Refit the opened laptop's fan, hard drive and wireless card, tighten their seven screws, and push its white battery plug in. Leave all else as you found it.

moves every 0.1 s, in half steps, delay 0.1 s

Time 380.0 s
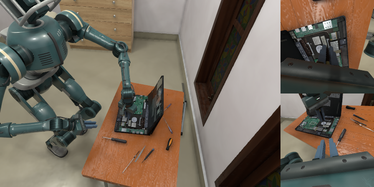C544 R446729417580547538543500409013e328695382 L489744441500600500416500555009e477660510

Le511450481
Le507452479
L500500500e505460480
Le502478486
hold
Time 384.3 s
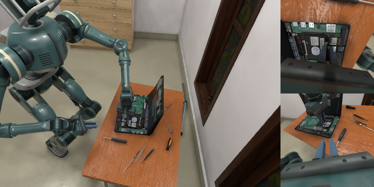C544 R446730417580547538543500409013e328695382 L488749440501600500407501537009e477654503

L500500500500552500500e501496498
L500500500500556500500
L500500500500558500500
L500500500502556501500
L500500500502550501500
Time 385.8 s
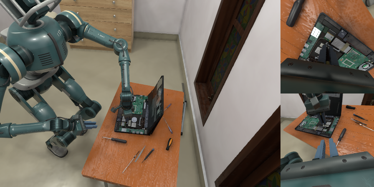C544 R446730417580547538543500409013e328695382 L488749440500600500491500600009e477654503

L500502500502612501500
L500502500500618500500
L500504500500620500500e500498500
L500504500502620501500
L500504500503622499500
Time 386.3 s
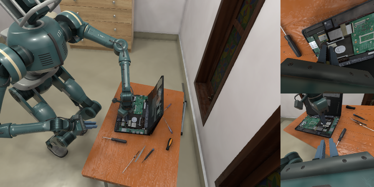C544 R446730417580547538543500409013e328695382 L488749440500600500580500560009e477654502

L500504500500620500500e499500502
L500504500500620500500
L500504500502620501500
L500504500503620499500e499498497
L499504502500620500500
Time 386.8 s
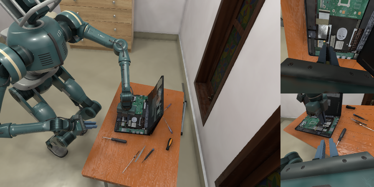C544 R446730417580547538543500409013e328695382 L488749440500600500591500458009e477654502

L499502502500620500500
L501502503500620500500e501500503
L500502500502620501500
L500502500502620501500e499498497
L500502500500620500500
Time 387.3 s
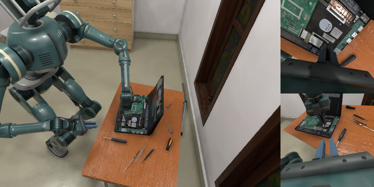C544 R446730417580547538543500409013e328695382 L488749440500600500505500400009e477653502

L502502501500620500500
L502502501500620500500e500498500
L502502501500620500500
L500502500501612498500
L500500500501572498500
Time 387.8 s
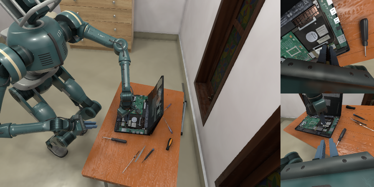C544 R446730417580547538543500409013e328695382 L488749440500600500414500449009e477653503

L500498500500528500500
L500494500
L500492500
L500494500500500500500
hold
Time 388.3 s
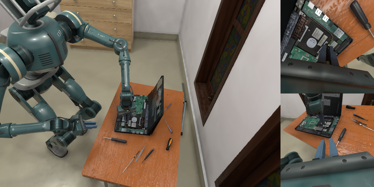C544 R446730417580547538543500409013e328695382 L488748440500600500405500469009e477653503

hold
L501500498500450500500e500494496
L501500498500400500500
L500500500500378500500e499498497
L498500499498376499500
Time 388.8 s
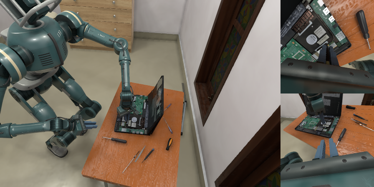C544 R446730417580547538543500409013e328695382 L488748440500600500428500431009e477653503

L498500499498376499500e500500500
L498500499498376499500
L501500498500378500500e499498497
L501500498500376500500
L501500498498376499500e500498496
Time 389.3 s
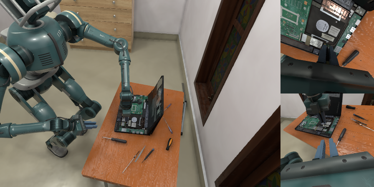C544 R446730417580547538543500409013e328695382 L488748440500600500530500405009e477653502

L500500500498376499500
L500500500497378501500
L502500501499376502500e500500500
L502500501500376500500
L501498498498376499500
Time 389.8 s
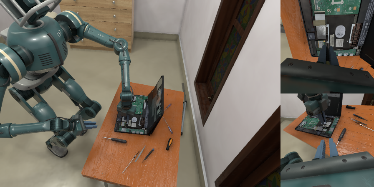C544 R446730417580547538543500409013e328695382 L488748440500600500599500486009e477653502

L500500500498376499500e500498500
L502500501498376499500
L503500499500376500500e499498497
L499502502499378502500
L500500500498376499500e501498498
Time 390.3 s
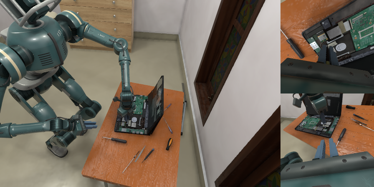C544 R446730417580547538543500409013e328695382 L488748440500600500556500583009e477653502

L501500503498376499500
L500500500498376499500
L499500502500378500500e500498500
L499500502498376499500
L500502500498374499500e500498500
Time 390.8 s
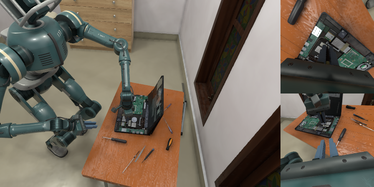C544 R446730417580547538543500409013e328695382 L488748440500600500451500587009e477653503

L499506502497376501500
L500506500500392500500
L500506500500476500500e498502499
L499506497500564500500
L500506500500614500500e500500496
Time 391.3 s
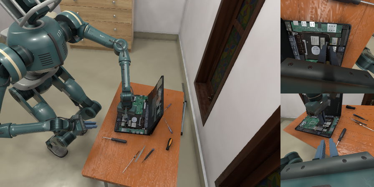C544 R446730417580547538543500409013e328695382 L488749440500600500408500539009e477654503

L500506500502624501500
L500506500502624501500
L500506500502626501500e498502495
L500506500500626500500
L502506501500628500500
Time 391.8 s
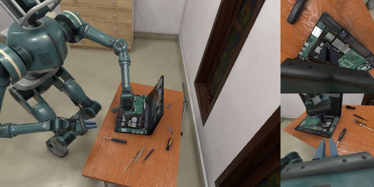C544 R446730417580547538543500409013e328695382 L488749440500600500492500600009e477653502

L502506501500626500500e500502500
L500506500503624499500
L500506500503626499500
L499506502503626499500e498502499
L499506502500626500500
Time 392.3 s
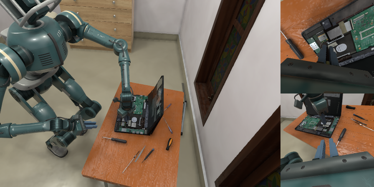C544 R446730417580547538543500409013e328695382 L488749439500600500586500551009e477654502

L501506503500626500500
L501506503502626501500e499500497
L501506503503626499500
L501506503501626498500
L501506503501624498500e500500500
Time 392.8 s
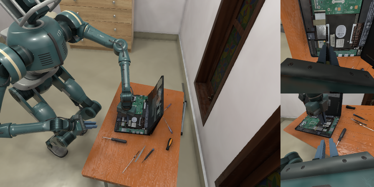C544 R446730417580547538543500409013e328695382 L488749439500600500583500445009e477654502

L501504503501626498500
L502504501501626498500
L502504501502624501500e499502502
L501504503502624501500
L501504503500626500500e501498503
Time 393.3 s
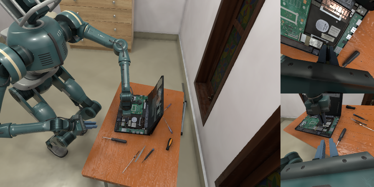C544 R446730417580547538543500409013e328695382 L488749440500600500488500401009e477654502

L503504503500626500500
L504504502501626498500e500498500
L502502501501618498500
L502498501500576500500
L502492501500530500500
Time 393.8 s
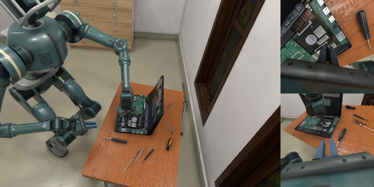C544 R446730417580547538543500409013e328695382 L488749440500600500407500463009e477653503

L500490500
hold
hold
hold
L500500500500450500500e500496496
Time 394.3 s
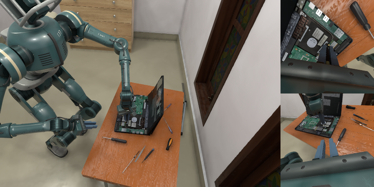C544 R446730417580547538543500409013e328695382 L488748440501600500405500468009e477653503

L500500500500402500500
L501498498500380500500
L500500500500376500500e499500497
L500500500498376499500
L499500497498376499500e500496496
